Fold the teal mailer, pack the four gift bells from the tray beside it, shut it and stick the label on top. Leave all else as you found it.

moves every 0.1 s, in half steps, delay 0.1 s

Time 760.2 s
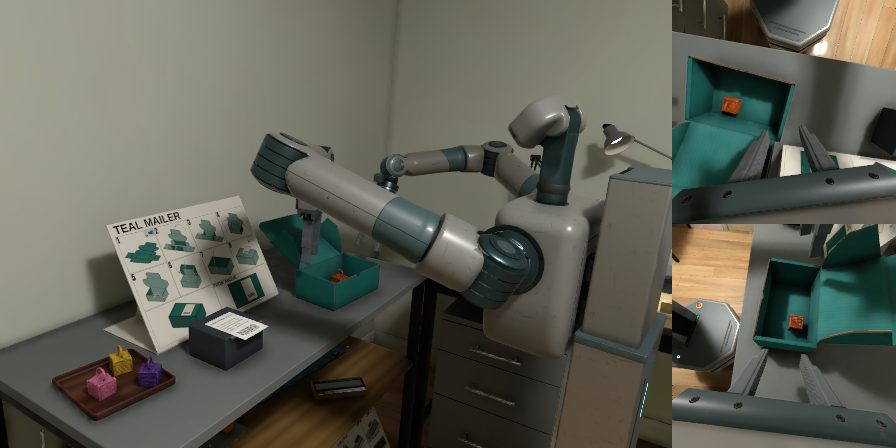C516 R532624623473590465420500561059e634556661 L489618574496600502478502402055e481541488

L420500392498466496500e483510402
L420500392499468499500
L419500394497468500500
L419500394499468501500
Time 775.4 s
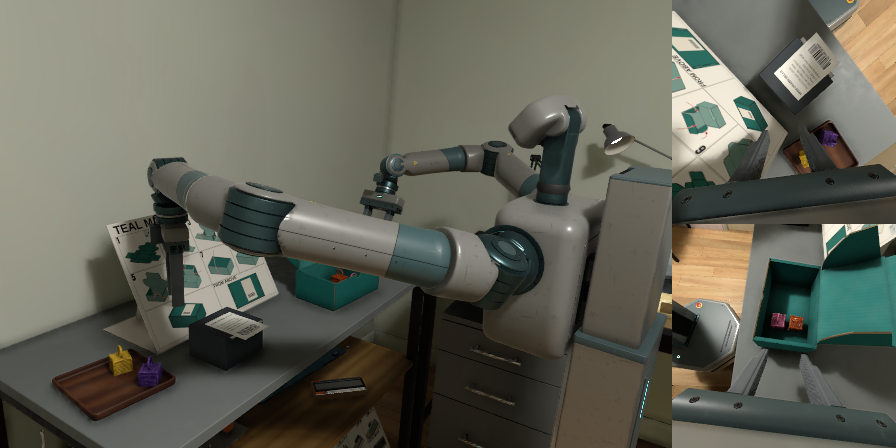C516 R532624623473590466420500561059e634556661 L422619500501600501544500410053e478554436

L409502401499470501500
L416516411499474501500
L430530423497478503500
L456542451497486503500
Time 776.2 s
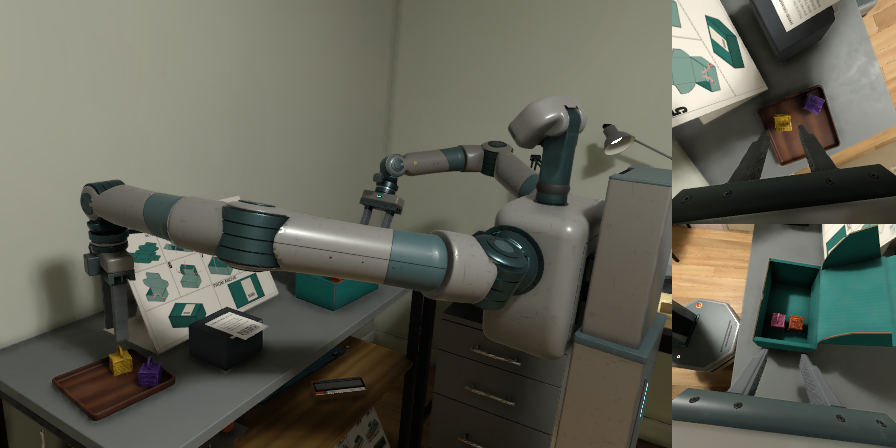C516 R532624623474590466420500561059e634556661 L401628479501600500563500422053e476561437

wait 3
L504496501
L507496501
hold
hold
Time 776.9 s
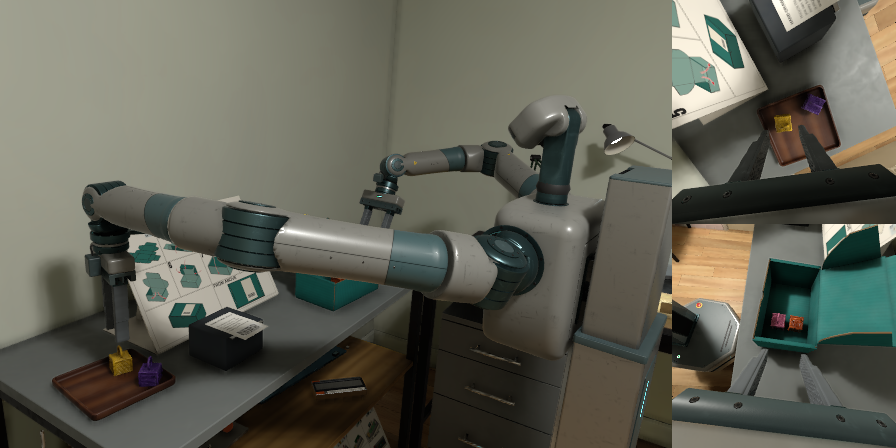C516 R532624623474590466420500561059e634556661 L402628479500600500563500422053e476561437

hold
L501506501
L503516503
L504534501
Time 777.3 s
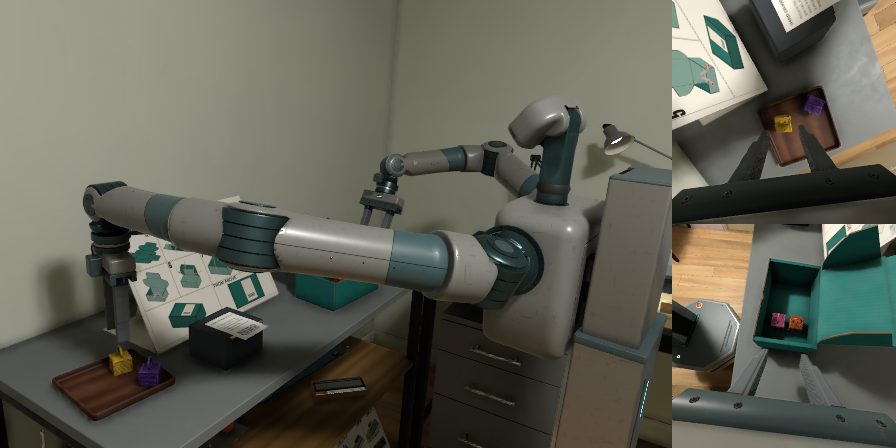C516 R532624623473590466420500561059e634556661 L402629479500600500563500422053e476561436

L503548500
L503560500
L501560501
L503548500
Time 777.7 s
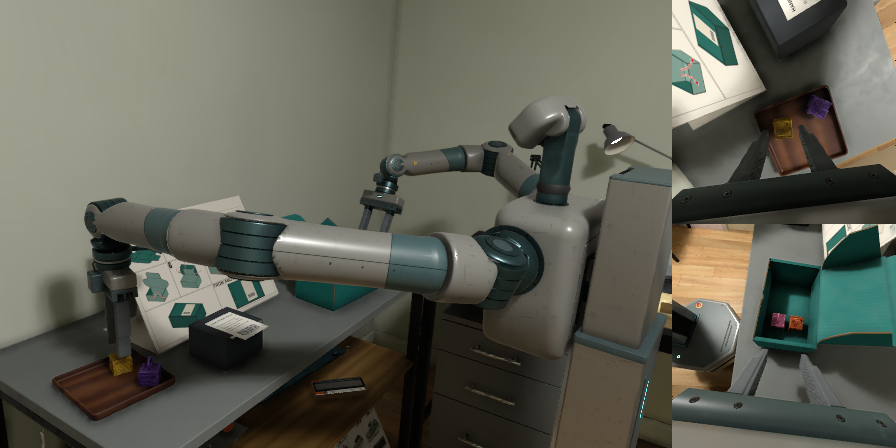C516 R532624623473590466420500561059e634556661 L402638479500600500563499422053e476564436

L503534500501502501500e497508506
L503516500e496504507
hold
L503498500500500500500
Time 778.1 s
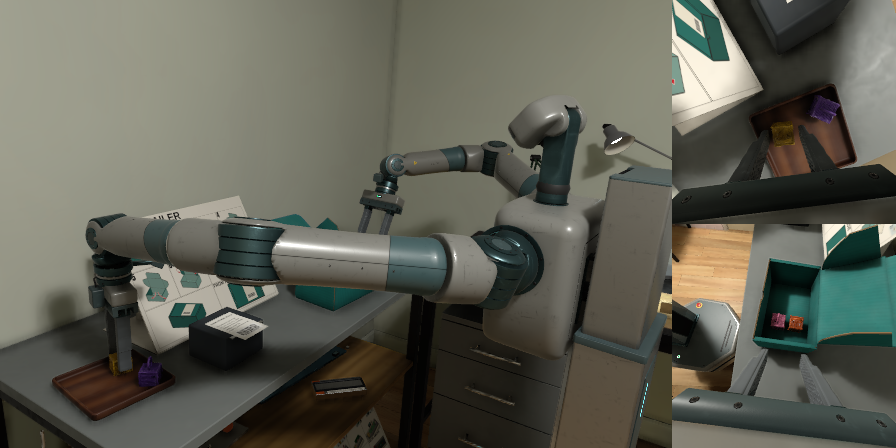C516 R532624622473590466420500561059e634556661 L402644479500600500562500421053e475567436

L503498500
hold
L503496500500500500478
L503496500
hold
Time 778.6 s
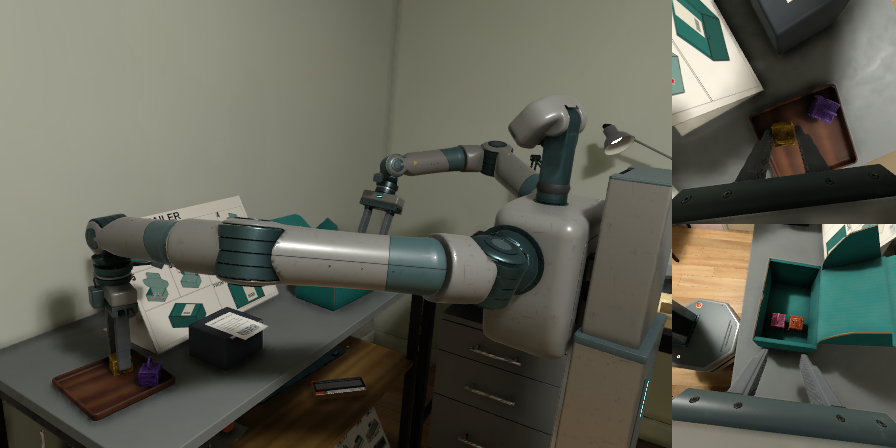C516 R532624623474590466420500561059e634556661 L402644479500600500562500422042e475567436

hold
hold
L503498500500500500496
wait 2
L503482500500500500504
L503464500
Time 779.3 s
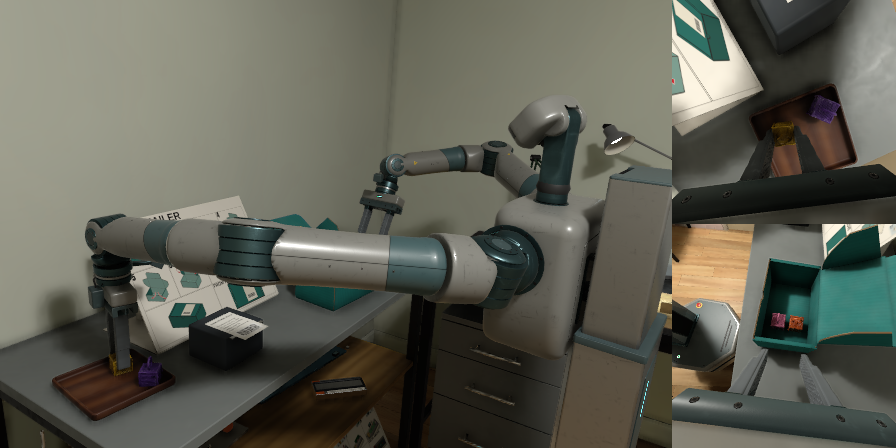C516 R532624623473590466420500561059e634555661 L402644479501600500562500422035e475567436

L503430500
L504402501
L510382510499502501500
L522380521499506501500
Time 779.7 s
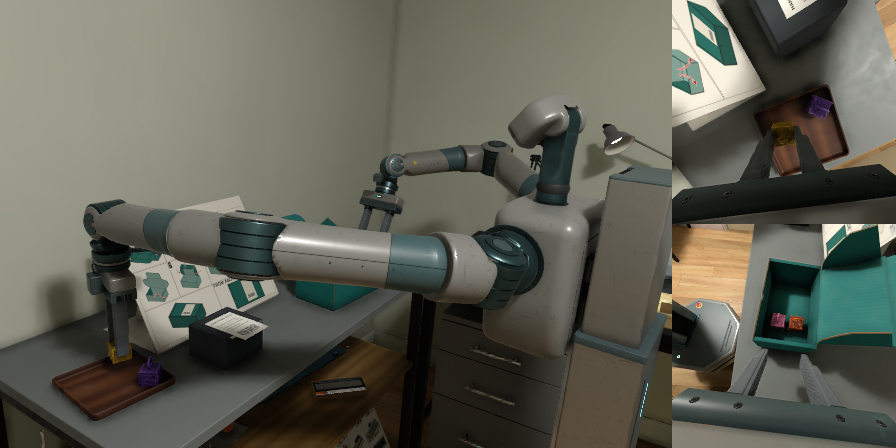C516 R532624622474590466420500561059e634555661 L402635479501600500562500422034e476563436

L547410547500514500500e507458507
L572446570500520500500e507466501
L589478589499526499500e506478503
L595492597500528500500e502486507
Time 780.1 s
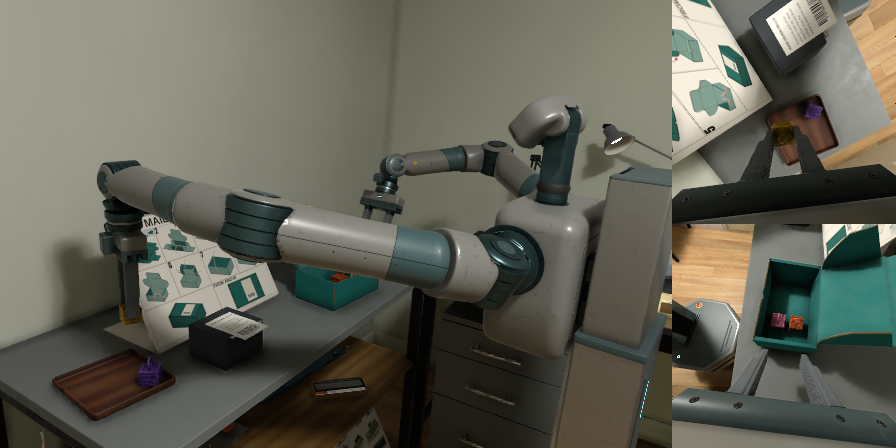C516 R532624623474590466420500561059e634556661 L408618486500600500556500417034e477555436

L597496599501530499500e498488517
L597498599501530499500e497488524
L597498599501530499500e494486536
L597498599501530499500
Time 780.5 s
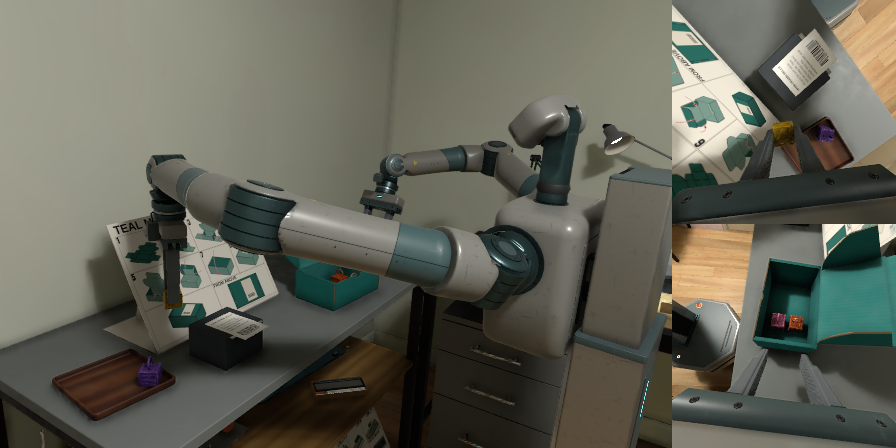C516 R532624623474590465420500561059e634555661 L424618503499600500541500409034e478553437

L597498599501528499500
L597498599501528499500
L597498599501528499500e494484562
L597498599501530499500e494482571
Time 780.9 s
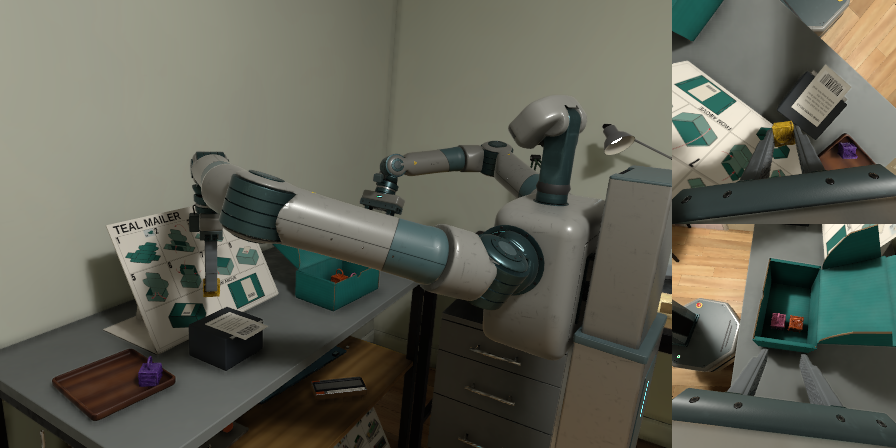C516 R532624623474590465420500561059e634556661 L440618521499600500524500403034e477550443

L595496597501530499500e495480575
L595496597501530499500e497484579
L595498597501528499500e499486586
L595500597501528499500e502488589
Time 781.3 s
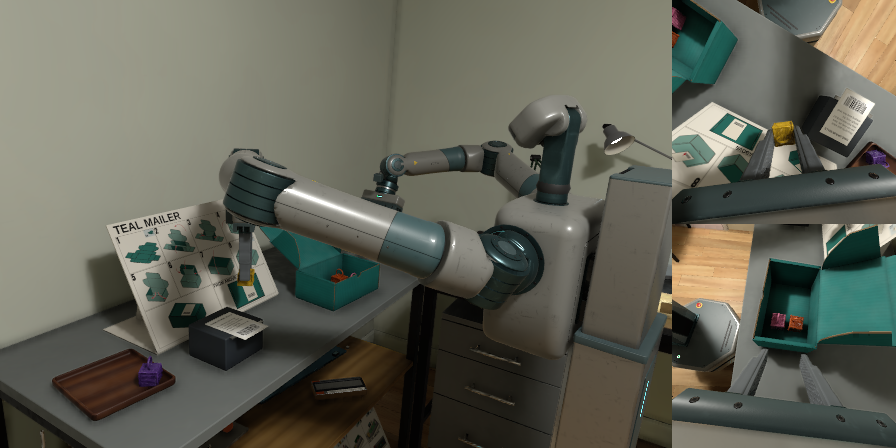C516 R532624623473590465420500561059e634555661 L457617539500600500506500400034e476546455

L594498599500528500500e505488595
L594498596500530500500e509490599
L595498597500530500500e513490603
L592498597501532499500e516494603
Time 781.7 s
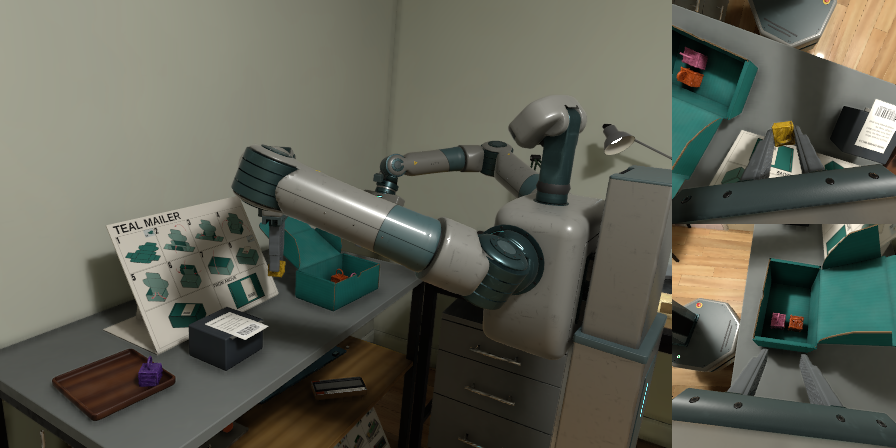C516 R532624623473590465420500561059e634555661 L473618556500600499489499401034e477544471

L587496598501536499500e519498603
L577496597501542499500e523502604
L568496594501546499500
L562500591503546500500
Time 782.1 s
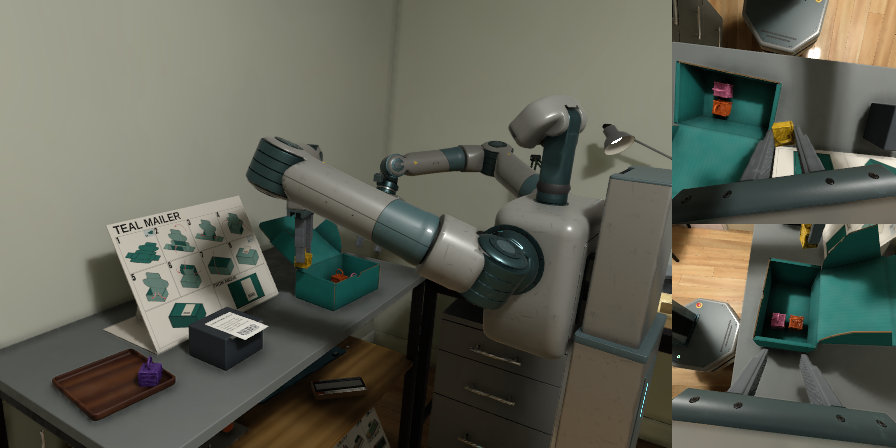C516 R532624623473590465420500561059e634555661 L488617574500600499468499405034e480542489

L556522583501542501500
L548550569501536501500
L533586544501524501500
L515608519e494560533
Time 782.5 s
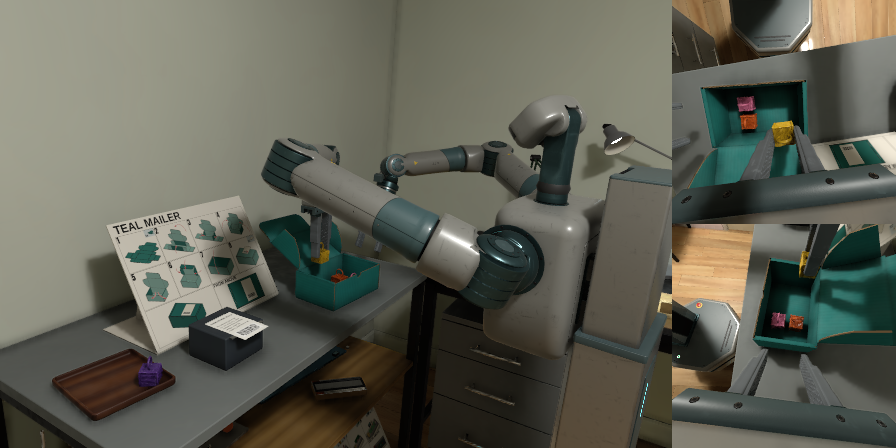C516 R532624623473590465420500561059e634555661 L498621589500600499444499417034e485545506

L504606501e491556519
L500584497e492546512
L500562497e495536509
L501546499
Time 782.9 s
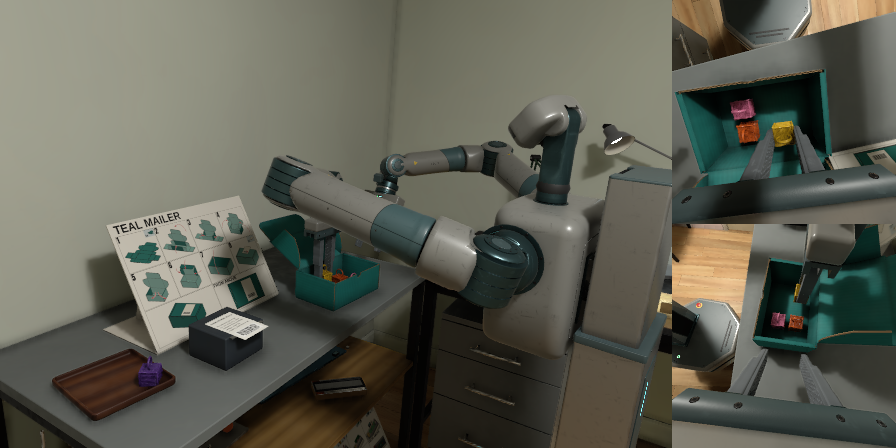C516 R532625623473590465420500561059e634555661 L500639592500600500440500420034e484555510

L500528497
hold
L500500497
hold
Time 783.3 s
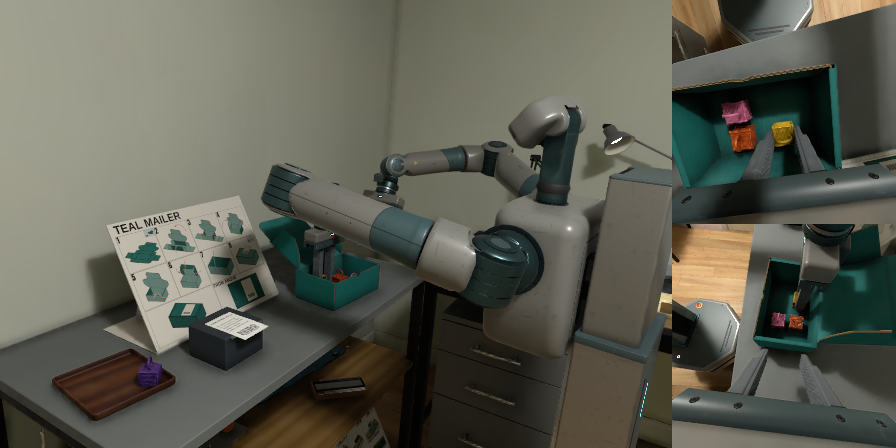C516 R532624623473590465420500561059e634555661 L500645592500600500440500420034e483558511

hold
L500500497500500500516
hold
hold
hold
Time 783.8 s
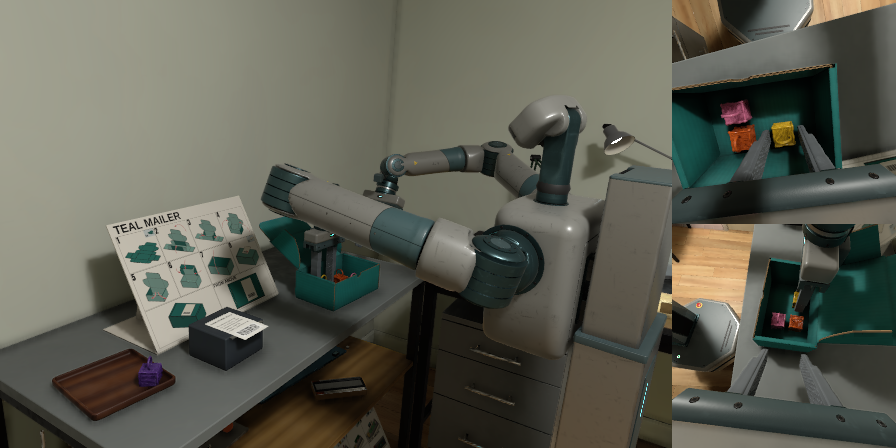C516 R532625623473590465420500561059e634556661 L500645592500600500440500420050e483558511

L500488497
L500474497
L501448499
L501416499
L497392492
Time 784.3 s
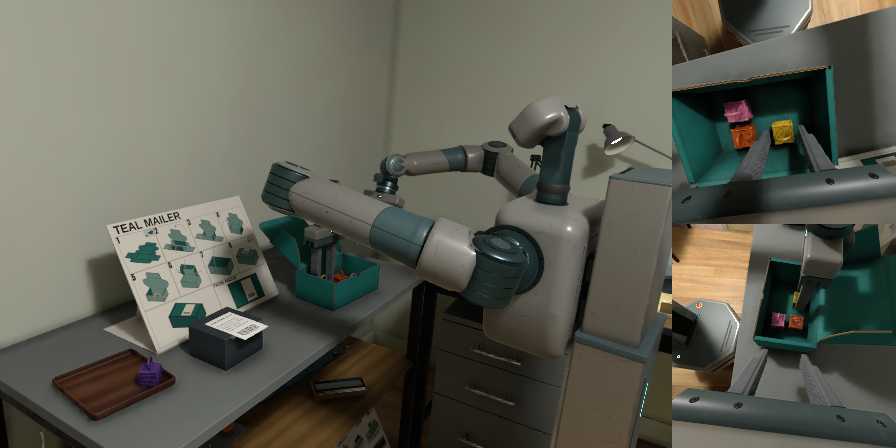C516 R532624623473590465420500561059e634555661 L500642592500600500440500420050e483556510

L488378481500498500500
L472398454500492500500e497448453
L451434424500486500500e481468424
L434472397499482499500e468486399
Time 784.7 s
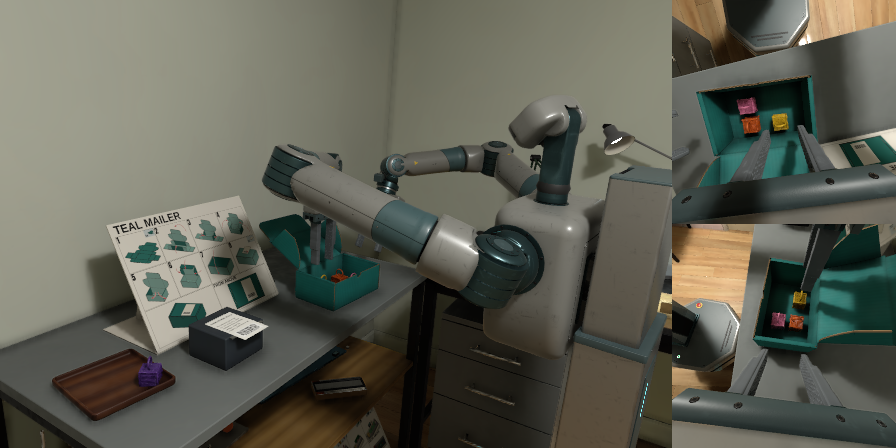C516 R532624623473590465420500561059e634555661 L498622589500600500441500419050e484547505

L427492385500480497500e465500388
L424498382499478499500
L425498384500478500500
L425500384499478501500
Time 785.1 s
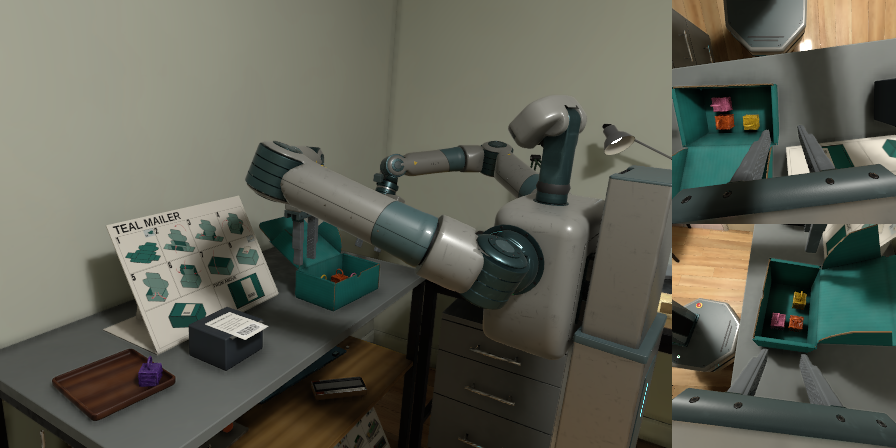C516 R532625623473590465420500561059e634556661 L486619571500600501451501413050e479544486

L425500384500480500500e485514390
L424500382500480500503e491514393
L424498382500478500500e495516394
L425500384499478501500e500518401
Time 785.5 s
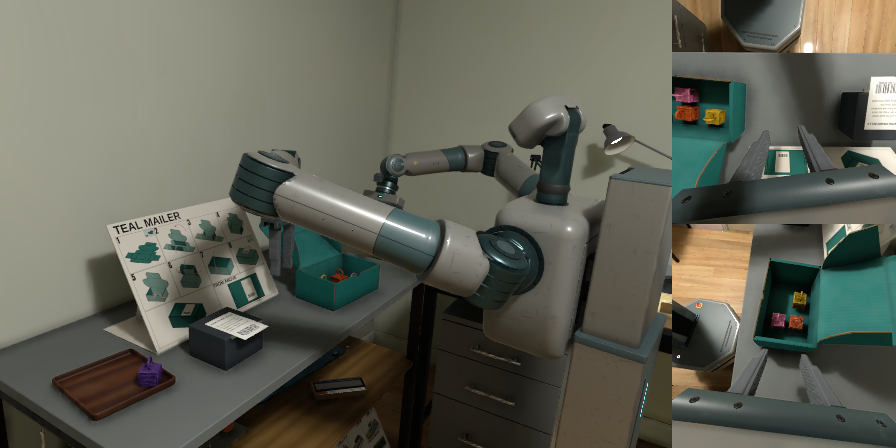C516 R532624623473590465420500561059e634556661 L473619550500600501463501407054e476547465

L425500384497478500500
L424500385497480500500
L424498385500480500500
L426498386500480500500e513522416
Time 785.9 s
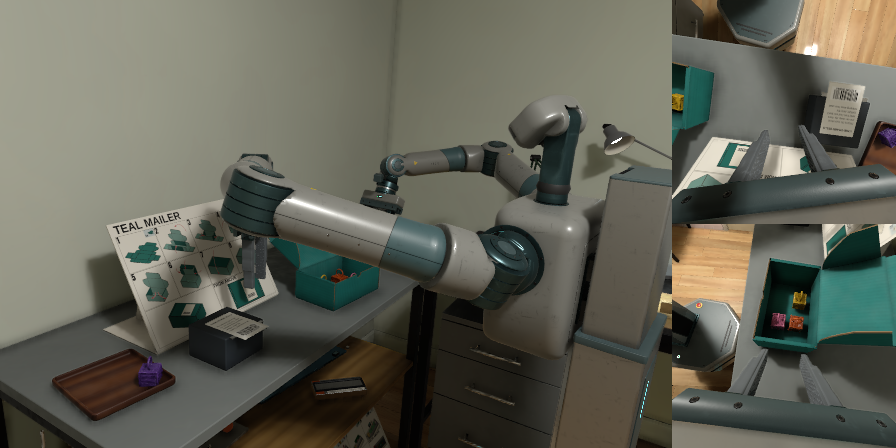C516 R532624623473590465420500561059e634556661 L459620530500600500475500403053e476550446

L427498385499478501500e516520422
L425498384499478501500e516520430
L425500384499478501500e516522436
L424500385499478501500
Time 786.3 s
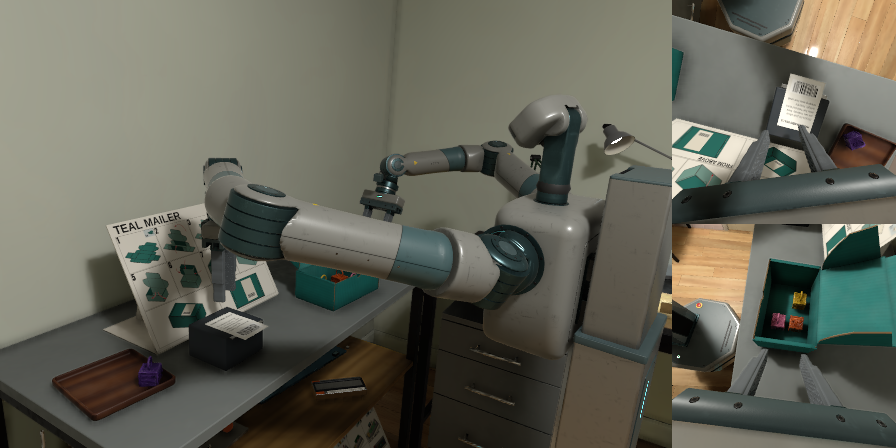C516 R532624623473590465420500561059e634555661 L446620510500600501488501401053e479555431

L426500386499478501500
L427500385499480501500
L427498385499480501500
L431508392499480501500e512516470
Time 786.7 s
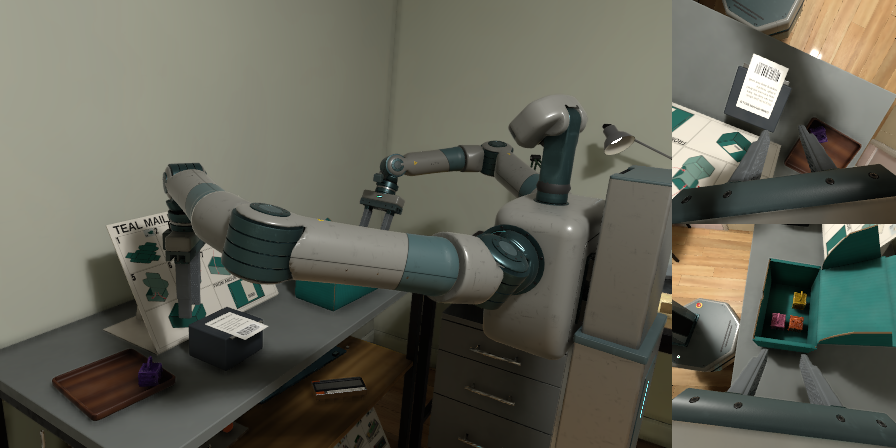C516 R532624623473590465420500561059e634555661 L433620489500600501501501400053e483559420

L439524404499482501500e506512481
L455538431499486501500e502516489
L475542463
L493532488
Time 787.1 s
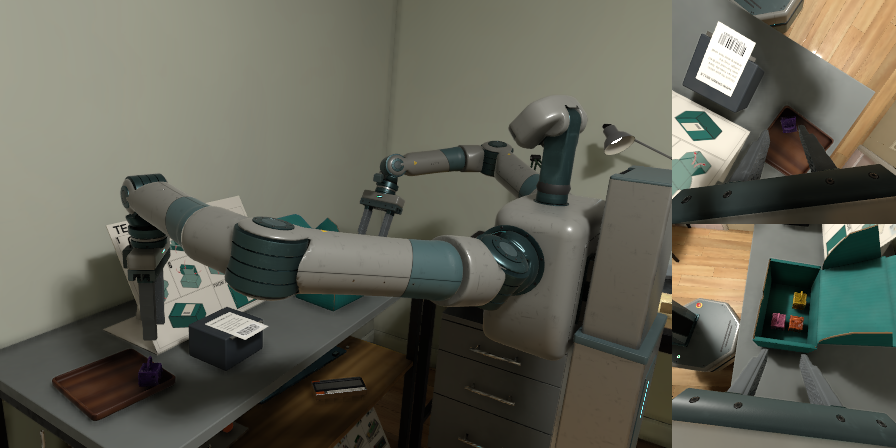C516 R532624622473590466420500561059e634556661 L421624472501600501512501401053e485562415

L501518499
hold
hold
hold
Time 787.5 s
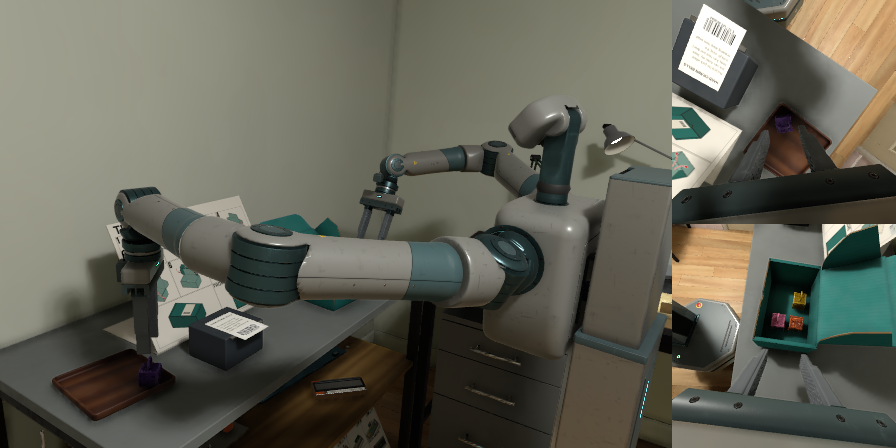C516 R532624623473590466420500561059e634556661 L420628470500600500513500401053e485564414

hold
L503506500
L503516500
L503534500
L503548500
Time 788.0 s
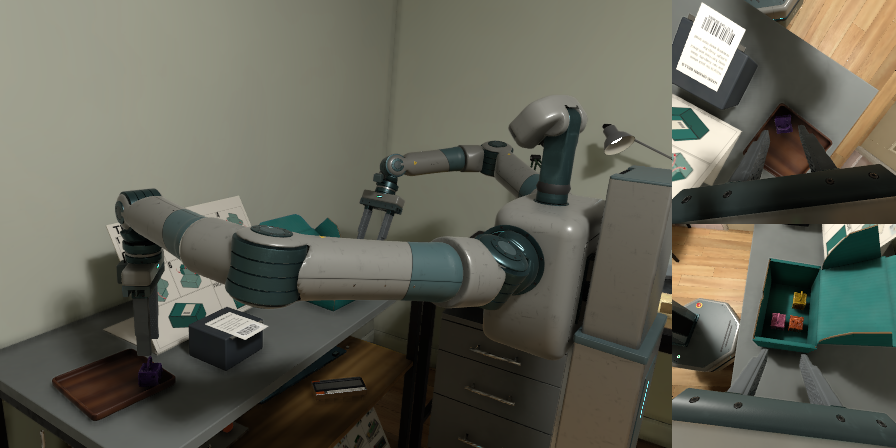C516 R532624623474590466420500561059e634556661 L420630470500600500513500401053e485564414

L503558500500498500500
L503560500
L503548500
L503534500
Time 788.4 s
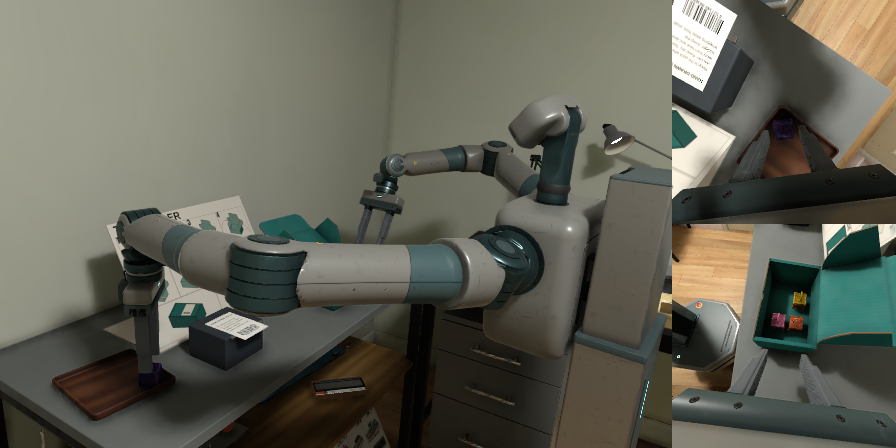C516 R532624623474590466420500561059e634556661 L420640470500600500514500401053e484568414

L503516500
hold
hold
L501496501500500500478
